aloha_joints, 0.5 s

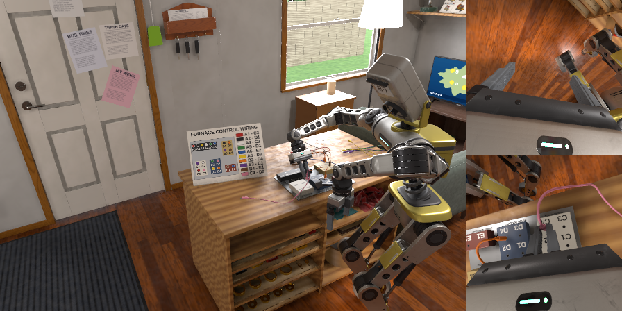R joints 44 70 -58 99 110 -80 -93, 354 -278 95, -23 53 -81, 92 39 0, 11. L joints -50 137 40 130 -79 58 -154, 331 190 170, 0 0 -100, -72 -70 0, 110. Torso joints 361. Base. Camera 703 1233 990, 1 -89 -45, -100 1 -5
[-0.865, 2.392, 0.697, 2.274, -1.375, 1.007, -2.695, 1.00, 0.773, 1.229, -1.021, 1.733, 1.920, -1.400, -1.623, 0.10, 0.361, 0.000, 0.000, 0.000]

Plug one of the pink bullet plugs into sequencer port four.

[-0.865, 2.392, 0.697, 2.274, -1.375, 1.007, -2.695, 1.00, 0.745, 1.210, -1.033, 1.709, 1.896, -1.369, -1.646, 0.00, 0.361, 0.000, 0.000, 0.000]
